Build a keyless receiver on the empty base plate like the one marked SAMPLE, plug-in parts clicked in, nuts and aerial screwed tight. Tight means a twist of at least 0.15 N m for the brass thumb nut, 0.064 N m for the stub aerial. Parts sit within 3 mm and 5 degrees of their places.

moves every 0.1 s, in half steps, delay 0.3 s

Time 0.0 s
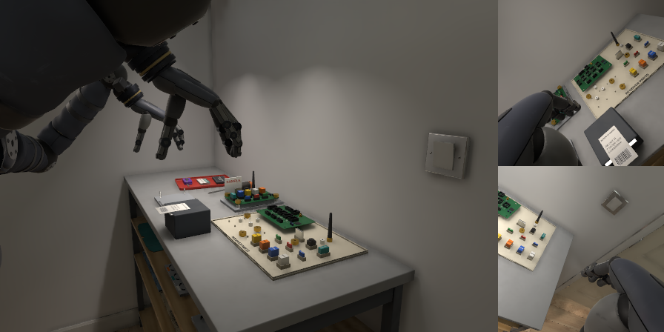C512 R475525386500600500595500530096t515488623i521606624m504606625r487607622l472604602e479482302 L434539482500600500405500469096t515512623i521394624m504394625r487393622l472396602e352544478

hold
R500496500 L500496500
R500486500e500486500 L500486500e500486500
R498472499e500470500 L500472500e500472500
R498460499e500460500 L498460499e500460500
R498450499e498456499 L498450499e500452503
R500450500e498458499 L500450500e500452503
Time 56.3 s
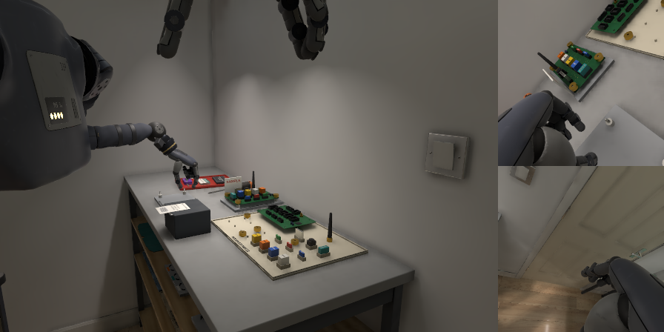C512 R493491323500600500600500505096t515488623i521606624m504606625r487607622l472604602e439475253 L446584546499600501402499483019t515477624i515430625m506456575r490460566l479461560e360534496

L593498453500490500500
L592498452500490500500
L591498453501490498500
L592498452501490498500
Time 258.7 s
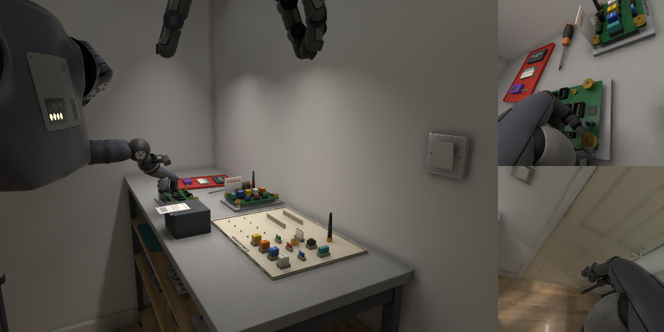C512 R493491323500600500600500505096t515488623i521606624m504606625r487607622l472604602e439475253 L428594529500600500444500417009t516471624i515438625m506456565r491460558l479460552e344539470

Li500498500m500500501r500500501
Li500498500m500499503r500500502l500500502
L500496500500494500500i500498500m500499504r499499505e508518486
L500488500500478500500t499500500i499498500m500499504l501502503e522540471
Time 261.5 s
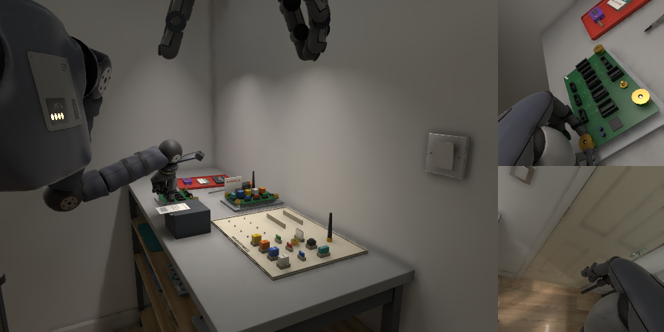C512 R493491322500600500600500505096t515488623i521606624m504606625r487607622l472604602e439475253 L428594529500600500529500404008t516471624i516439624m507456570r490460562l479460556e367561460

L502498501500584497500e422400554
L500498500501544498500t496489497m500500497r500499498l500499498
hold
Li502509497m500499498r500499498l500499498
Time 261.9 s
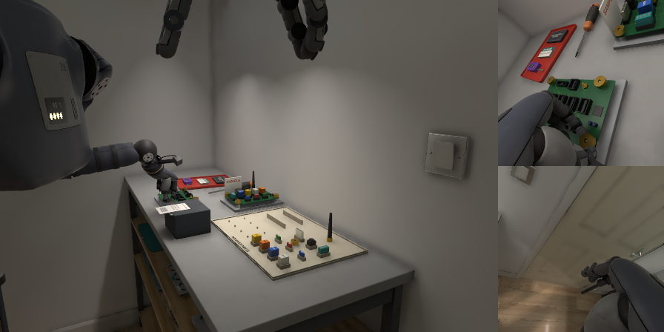C512 R493491323500600500600500505096t515488623i521606624m504606625r487607622l472604602e439475253 L428594529499600500454500411007t518470624i516439625m507456566r490459559l479460553e345541469

hold
Lt498494498i501505498
L499498502498500499500t500499500i500501500m500501501r500501501l500501501e502508494
L500494500498494499500t500501500i499499500e512524481
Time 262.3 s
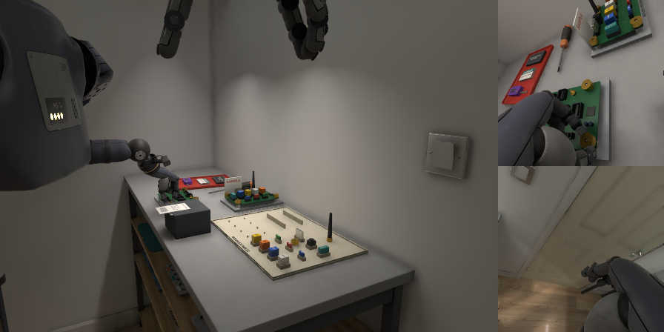C512 R493491323500600500600500505096t515488623i521606624m504606625r487607622l472604602e439475253 L429594529500600501444500417007t517469624i516439625m507456564r490458557l478459552e344539470

L501486498500480500500t500503500i499498500e523542470
L501486498500460500500t500503500i500497500
L500494500499438502500i500497500m500500501r500500502l501500501
L500498500499426502500t499502500i500497500m500500505r500502503l500500503e567562481
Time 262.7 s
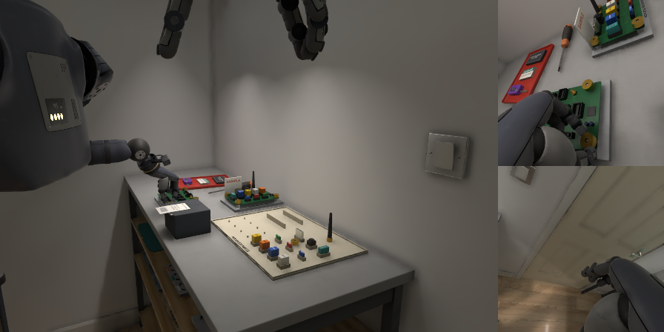C512 R493491323500600500600500505096t515488623i521606624m504606625r487607622l472604602e439475253 L428594529500600500446500416009t517471624i516438625m507456564r490459557l478459552e345541468

L500500500500422500500i500497500m500500506r500501505l500501503
L500500500502420501500t498501500m499500506l501503503e586556490
L500502500499420502500m499500505l501502503
L500504500499430502500m500500502r500500502l501501503
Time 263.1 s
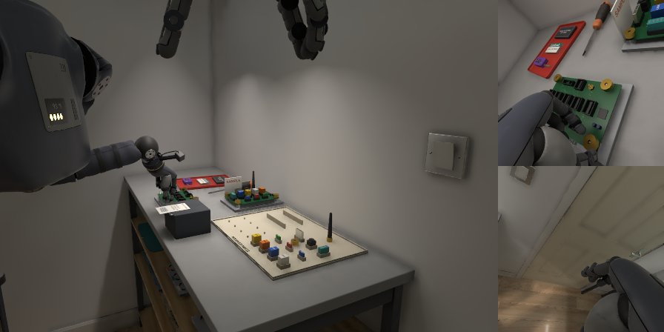C512 R493491323500600500600500505096t515488623i521606624m504606625r487607622l472604602e439475253 L428591529501600500492500400013t517474624i515434625m507457567r491460560l478459554e360557461

L501514498499446502500m500500502r500500502
L501518498500466503500m500500502r500500502
L500510500500484503500r500500502l500500501
hold
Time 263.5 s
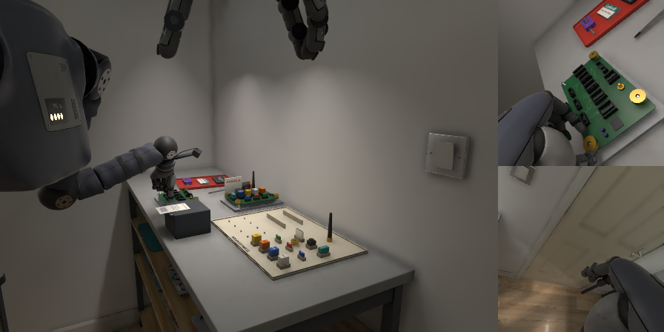C512 R493491323500600500600500505096t515488623i521606624m504606625r487607622l472604602e439475253 L428592529501600500541499409015t515474624i516432625m506457572r491460563l479462557e375565460

Ll500499501
Lt500493500i500505500
Lt500489500i500510501
Li501510501
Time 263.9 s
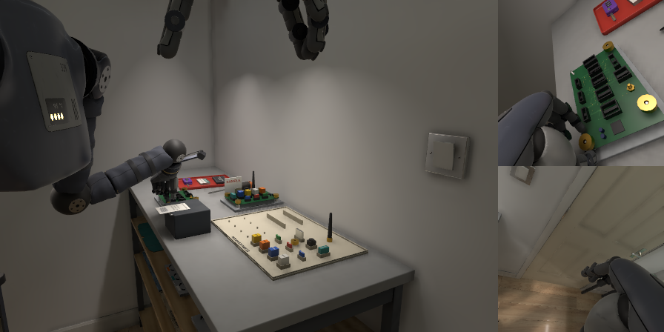C512 R493491323500600500600500505096t515488623i521606624m504606625r487607622l472604602e439475253 L429594529500600500556500417015t515474624i516432625m506457574r491460565l479462559e381567459

Lt500498499i500499499
Lt501494497i501502497m500500498r499499498l500500499
Lt501490496i501506496m500500497r500500497l500500497
L499500502500520500500m500500497r500500497l501500497e470488503
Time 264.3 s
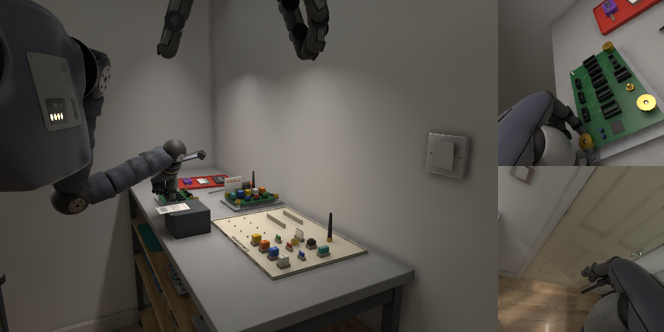C512 R493491323500600500600500505096t515488623i521606624m504606625r487607622l472604602e439475253 L429594528500600500556500417008t515470625i515438627m506457574r491460566l479461559e381567459

L499500502500562500500t501489497m500500497r500500497
L498500503501594498500t502489497i501506498m500500497r500500497l501499498
L496498502501604498500t501488497i501507498m500500497r500500497l500500498e376428519
L499498502500604500500t499488497m500500497r500500497l500500498
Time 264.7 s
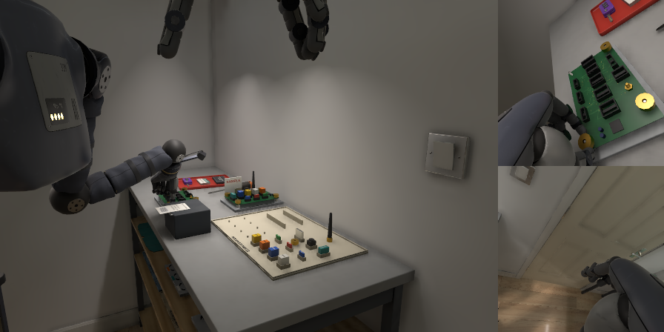C512 R493491323500600500600500505096t515488623i521606624m504606625r487607622l472604602e439475253 L429594528500600500550500414007t515470624i516438624m506457572r490460563l479461557e379566459

L500500503498606499500t496489497m500500497r500499497l500500498
L499498502500586497500t497494499i501505499m500500499r500500499l500500499
L496496502501544498500t499500500i500501500m500500502r500500501l500500501
L495494504501506498500t498503500i500498500m500500502e499502492
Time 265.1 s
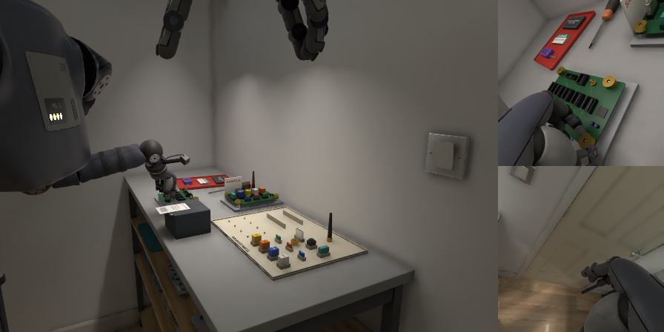C512 R493491322500600500600500505096t515488623i521606624m504606625r487607622l472604602e439475253 L429594528499600500470499405006t520468624i516438624m506457568r490460559l479460554e349546466

L495486504501480498500t498504500i500498500e520538467
L497484500500460500500t498501500r500500501
L501492498500438500500t499501500
L503498500500424500500t497502500i499498500m500500502r500500502l500500502e568564476
